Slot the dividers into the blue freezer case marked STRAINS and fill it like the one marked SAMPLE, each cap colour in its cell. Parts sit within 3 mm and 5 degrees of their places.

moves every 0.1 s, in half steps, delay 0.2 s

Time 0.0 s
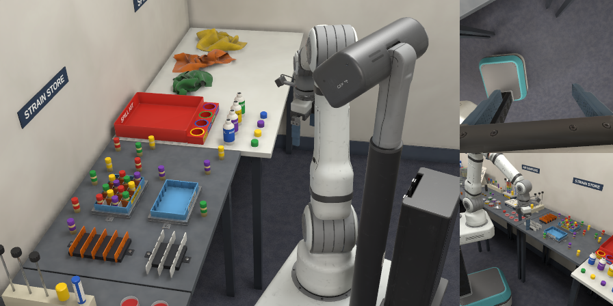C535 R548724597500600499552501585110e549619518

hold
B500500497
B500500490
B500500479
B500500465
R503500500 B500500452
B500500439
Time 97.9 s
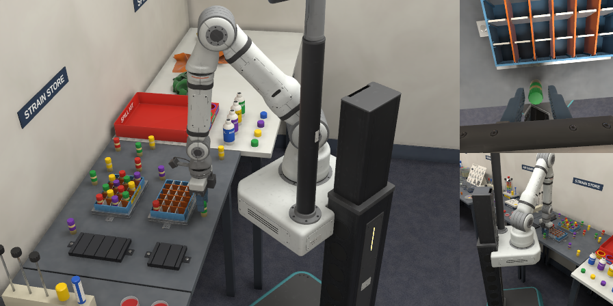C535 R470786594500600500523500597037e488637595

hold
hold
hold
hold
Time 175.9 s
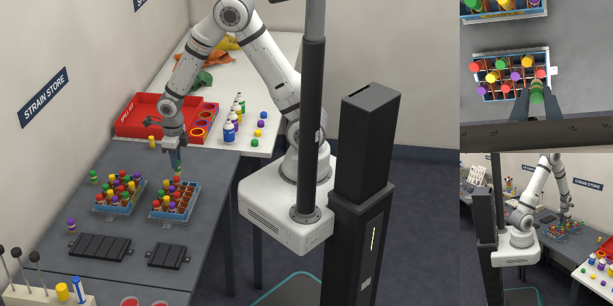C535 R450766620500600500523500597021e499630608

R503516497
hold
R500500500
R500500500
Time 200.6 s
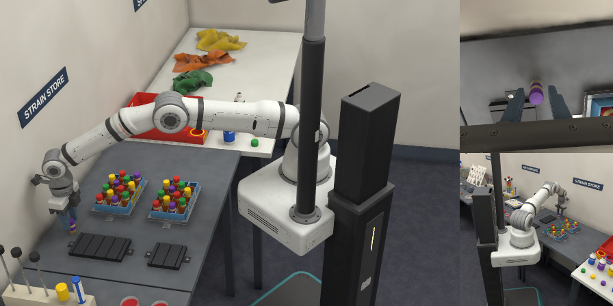C535 R366786578499600500523500597036e452693587

hold
hold
R500498500500500500492
R500492500
R504482502
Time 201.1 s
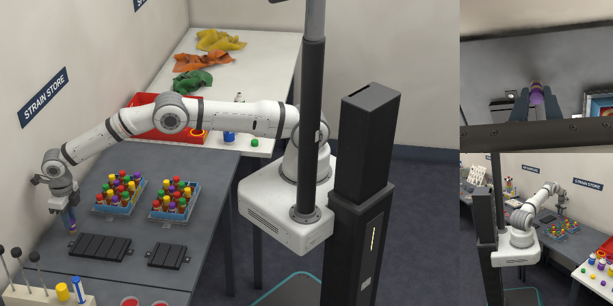C535 R366786578499600500523500597021e452694587

R513470505
R533448515
R554428526
R582416538
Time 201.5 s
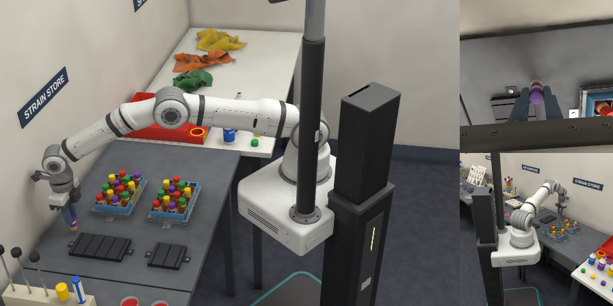C535 R368782579499600500523500597021e453690587

R603420546
R614442552
R617464555
R617486555
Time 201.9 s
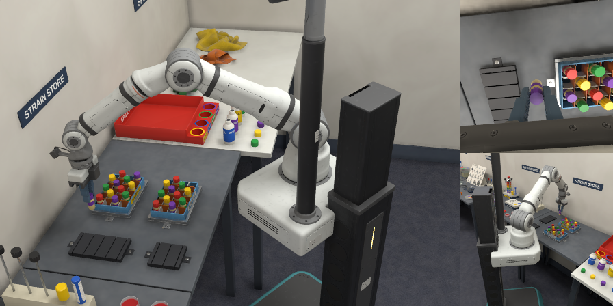C535 R386766587498600500523501597021e464663591

R618496557
R620500555
R618500554
R618500554
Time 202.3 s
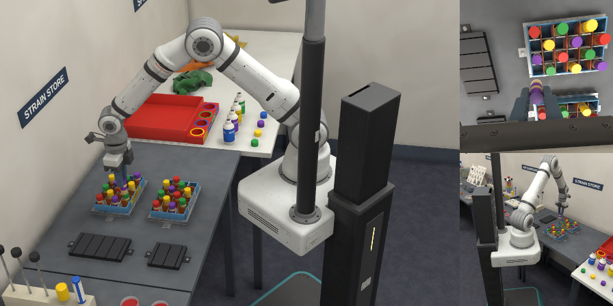C535 R411763599499600500523501597021e479645597

R617500555
R618500557
R616502554
R606510549
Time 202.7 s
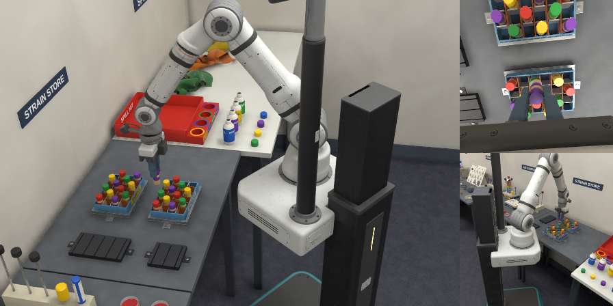C535 R436763610499600500523501597021e492633602

R589520543
R561534530
R539544518
R518542508
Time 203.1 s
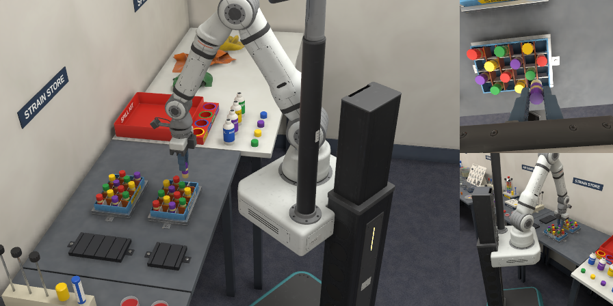C535 R457766619499600500523501597021e502628608

R506528503
R500514500
hold
hold
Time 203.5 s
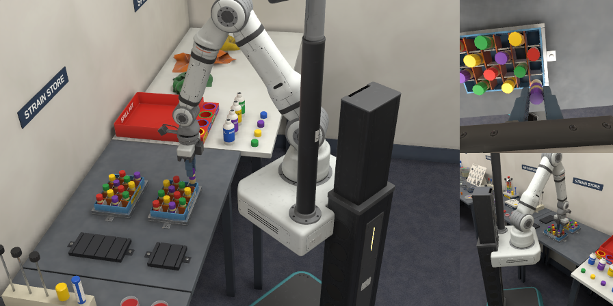C535 R460773621499600500523500597021e498631611

R500498500
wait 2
R499502501
R499506501
R499512501
R499520501
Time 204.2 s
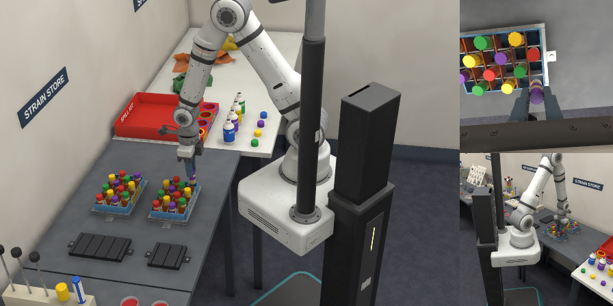C535 R460774621499600500523500597021e497631611

R500528500
R500530500
R500528500
R500522500
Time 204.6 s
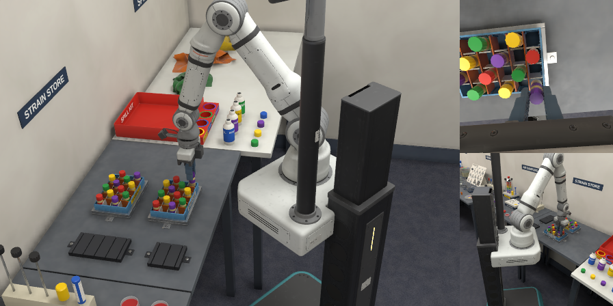C535 R460778621499600500523500597021e494634612

R500516500
R500510500
hold
R500502500
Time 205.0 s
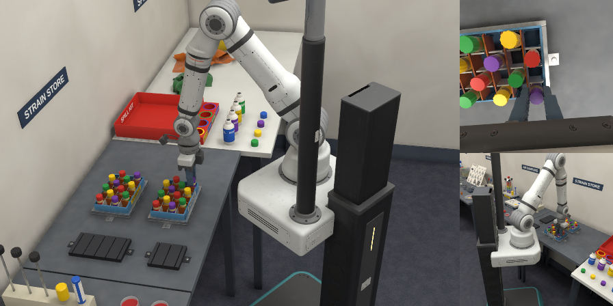C535 R460783621499600500523500597021e490637613

hold
hold
R500500500500500497516
hold
R500500500500498500500
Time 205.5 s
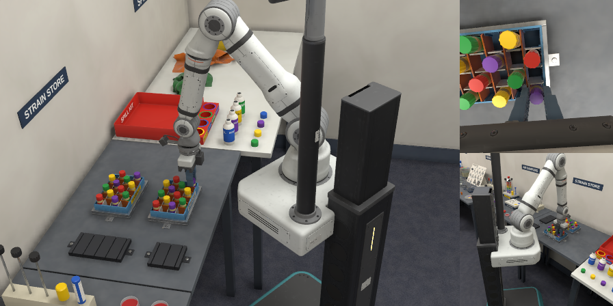C535 R460783621499600500523500597021e489637613

R501500499
hold
hold
R500494500
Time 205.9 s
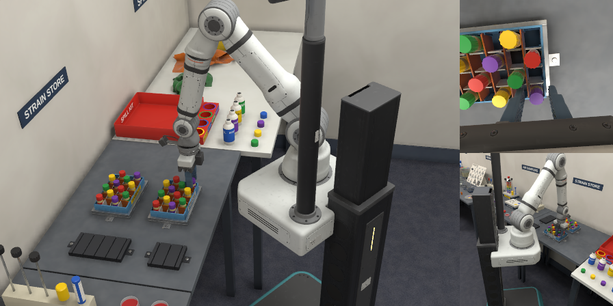C535 R460783621500600500523500597037e489637613

R500482500
R497462500
R493440498
R480422494
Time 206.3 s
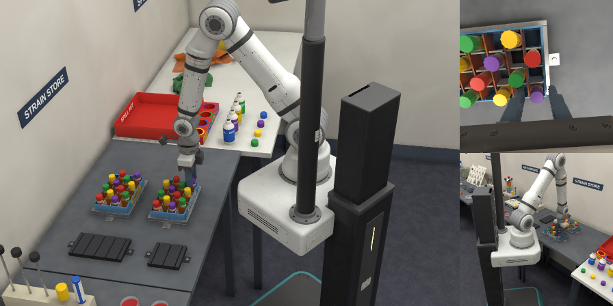C535 R460783621500600500523500597037e490636613

R459410486
R444410478
R437414477
R450432481500500497500
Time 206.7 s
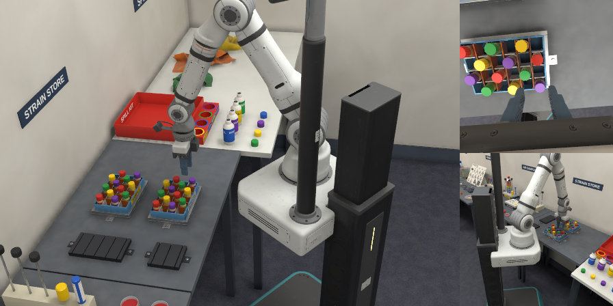C535 R455767620500600500523500597037e501629608

R471454489
R487476495
R497490500
hold
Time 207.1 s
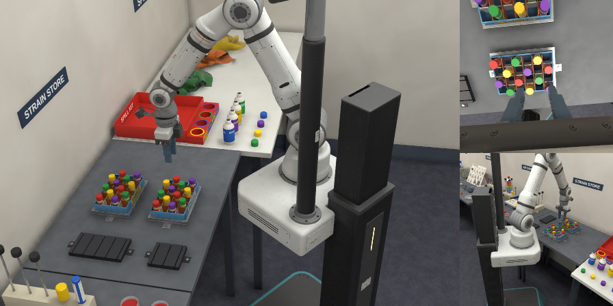C535 R445752616501600500523499597037e506626604

hold
hold
hold
hold
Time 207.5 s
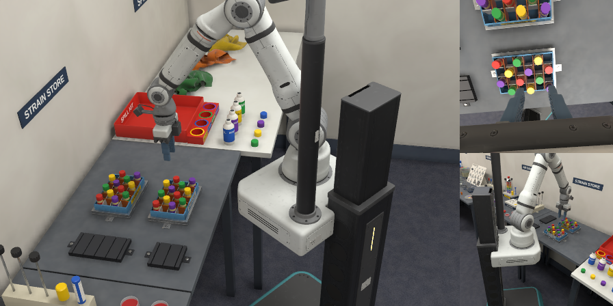C535 R445751616501600500523500597037e506625604

hold
hold
hold
hold
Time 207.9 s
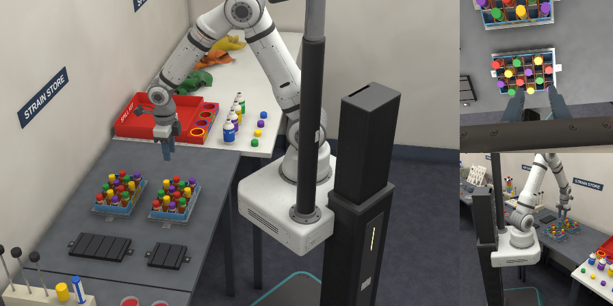C535 R445751616501600500523500597037e506625604

hold
hold
hold
hold
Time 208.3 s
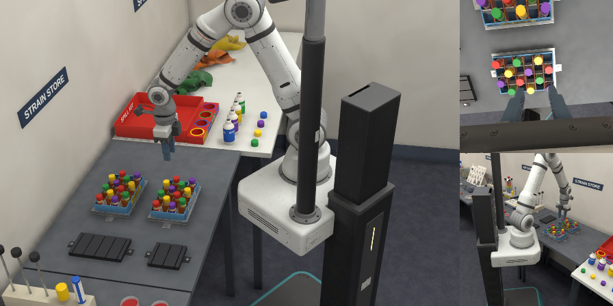C535 R445751616501600500523500597037e506625604

done
